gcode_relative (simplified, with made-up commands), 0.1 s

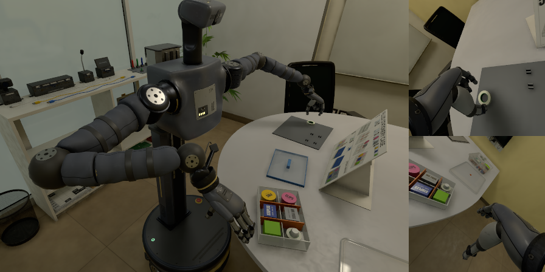R 440 -280 175, 0 0 -100, 97 26 0, 96, tips 15 -12 123, 21 106 124, 4 106 125, -13 107 122, -28 104 102. L 332 792 89, 0 -1 -100, -81 -59 1, 38, tips 15 -10 124, 15 -83 126, 6 -44 74, -10 -40 66, -22 -39 59. Base. Camera 653 -648 705, -55 66 -52, 76 65 2

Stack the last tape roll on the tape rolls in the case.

T2 G91 G1 X-1.0 Y3.3 Z-9.5 A-0.2 B0.0 C0.0 S37.7
